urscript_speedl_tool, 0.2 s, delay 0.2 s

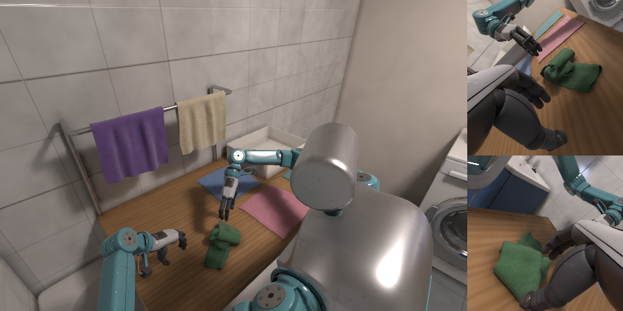R -28 669 679, -8 97 -22, -31 -23 -92, 70, tips 15 4 124, 21 89 126, 4 89 125. L -203 674 492, 10 99 14, -60 17 -78, 50, tips 15 -14 125, 21 -79 126, 4 -79 126. Base. Camera 762, -1 51 86, 100 1 0

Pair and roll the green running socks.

speedl(in_tool([-0.001, -0.003, 0.000, 0.01, -0.02, 0.01]), a=5) # right
rq_move(69) # right
set_thumb([0.000, 0.000, 0.000]) # right
set_index([0.000, 0.000, 0.000]) # right
set_middle([0.000, 0.000, 0.000]) # right
speedl(in_tool([0.000, 0.000, 0.000, 0.00, 0.00, 0.00]), a=5) # left
rq_move(122) # left
set_thumb([0.000, 0.000, 0.000]) # left
set_index([0.000, 0.000, 0.000]) # left
set_middle([0.000, 0.000, 0.000]) # left
set_base([0.000, 0.000, 0.00])
